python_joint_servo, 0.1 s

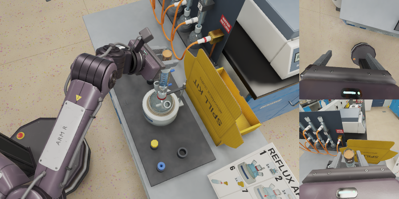R joints 74 65 -55 108 -56 -31 -70, 654 -283 387, 86 6 -50, 7 -100 0, 46. L joints -25 130 22 113 -67 29 135, 436 341 273, 0 0 -100, 0 -100 0, 110. Torso joints 722. Camera 390 -617 938, 24 39 -89, 87 -50 1
right.servo_j([1.283, 1.142, -0.957, 1.880, -0.985, -0.547, -1.227])
right.gripper.move(0.046)
left.servo_j([-0.430, 2.268, 0.385, 1.964, -1.170, 0.512, 2.357])
left.gripper.move(0.110)
torso.move(0.722)

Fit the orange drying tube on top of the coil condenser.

right.servo_j([1.284, 1.144, -0.955, 1.882, -0.987, -0.545, -1.226])
right.gripper.move(0.054)
